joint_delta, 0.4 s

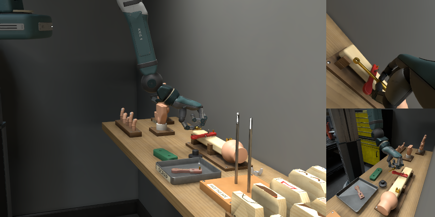R joints 2 83 84 -39 -17, 676 -14 87, 26 -19 -95, 95 21 22, 1, tips 18 34 106, 19 55 108, 7 44 63. Torso joints 935. Camera 500 -1537 458, 3 98 -19, 100 -4 0

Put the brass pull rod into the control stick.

R528508335689407499t500505497i501494496m500501500
